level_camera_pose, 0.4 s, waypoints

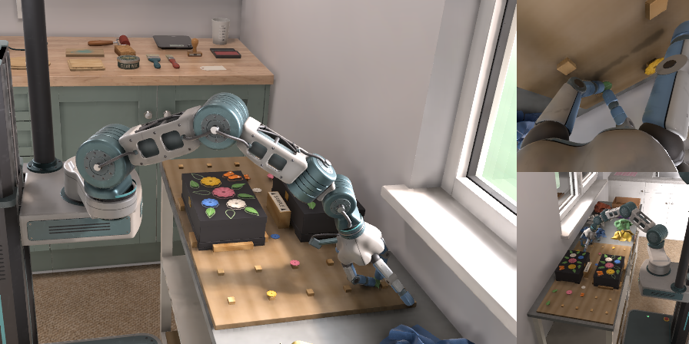R 325 803 1218, 45 87 20, 75 -49 45, 3, tips 0 -10 157, 124 0 138, 0 13 158, -124 0 138. Base. Camera 837, 3 42 91, 100 -7 0
R581701555545587520575451545003t500500500i500500500m500500500r500500500 B500500500

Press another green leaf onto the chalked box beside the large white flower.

R581701555545587520575451545000t500505498i497500503m500490496r504500504
